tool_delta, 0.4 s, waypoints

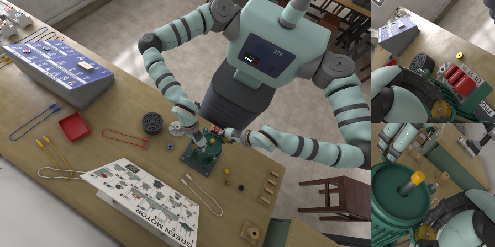R 147 685 242, -1 100 1, 68 2 -73, 17, tips 13 25 104, 20 54 105, 5 55 104. L 280 685 274, 2 100 -2, 85 -2 -52, 17, tips 12 -25 104, 21 -54 105, 5 -55 105. Base. Camera 1659, 13 89 44, 99 -15 0

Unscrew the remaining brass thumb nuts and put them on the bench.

R499501500499500401486t502516495i499492498m500492497 L500500502500501403485t502483494i498508497m500507498 B501500500
